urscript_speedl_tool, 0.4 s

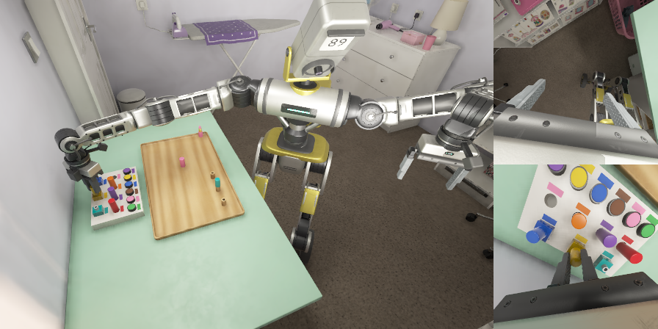R -521 702 638, 1 100 0, 92 -1 -38, 20. L 488 484 495, 0 100 0, -95 0 30, 110. Base. Camera 781, 2 67 74, 100 -3 0

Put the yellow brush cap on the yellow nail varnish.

speedl(in_tool([-0.001, 0.000, -0.001, 0.01, 0.00, -0.06]), a=5) # right
rq_move(175) # right
speedl(in_tool([0.000, 0.000, 0.000, 0.00, 0.00, 0.00]), a=5) # left
rq_move(0) # left
set_base([0.000, 0.000, 0.000])
